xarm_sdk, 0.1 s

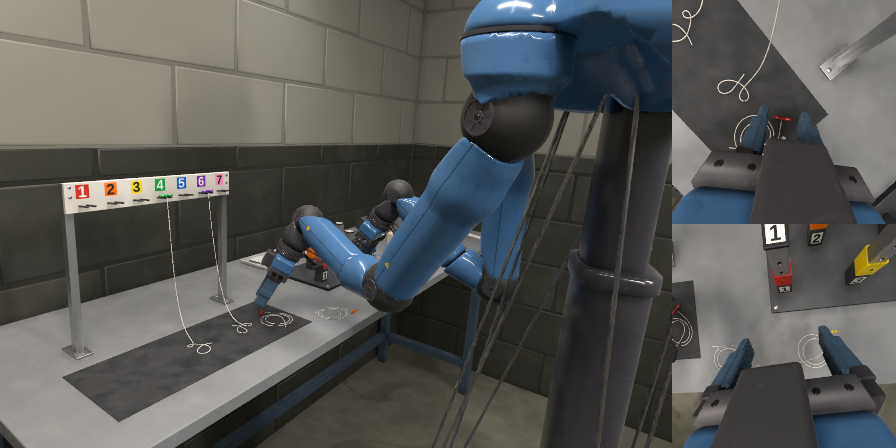R 429 -279 106, 49 -9 -87, -18 -98 0, 94. L 591 -47 42, 43 21 -88, 44 -90 0, 43. Base. Camera 71 854 469, 34 -91 -22, -93 -36 5
right.set_servo_cartesian([429.2, -278.8, 106.5, 180.0, -29.9, -10.2])
right.set_gripper_position(850)
left.set_servo_cartesian([590.7, -47.4, 42.1, -179.9, -28.4, 25.7])
left.set_gripper_position(388)
base.move(0.0, 0.0, 0.0)

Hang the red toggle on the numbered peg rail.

right.set_servo_cartesian([429.1, -278.9, 106.6, 180.1, -29.9, -10.3])
left.set_servo_cartesian([595.0, -45.3, 23.3, -180.2, -28.3, 25.8])
base.move(0.1, 0.2, 0.0)
